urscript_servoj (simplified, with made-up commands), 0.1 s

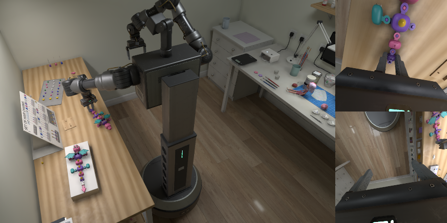R joints 141 -11 -129 99 -33 43 -156, 456 35 416, 0 0 -100, 0 100 0, 110. L joints 61 48 -87 73 -66 -13 127, 508 438 17, 0 0 -100, -27 96 0, 22. Torso joints 827. Base. Camera -1025 538 1299, 66 -33 -68, -45 -89 0
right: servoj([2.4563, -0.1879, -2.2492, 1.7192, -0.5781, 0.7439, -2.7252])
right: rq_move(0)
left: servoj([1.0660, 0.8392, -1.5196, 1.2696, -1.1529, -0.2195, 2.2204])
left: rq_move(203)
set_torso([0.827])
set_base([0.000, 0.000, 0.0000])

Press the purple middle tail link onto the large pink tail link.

right: servoj([2.4550, -0.1888, -2.2502, 1.7173, -0.5781, 0.7442, -2.7260])
left: servoj([1.0802, 0.8381, -1.5370, 1.2680, -1.1527, -0.2073, 2.2240])
left: rq_move(255)
set_base([0.000, 0.000, 0.0001])
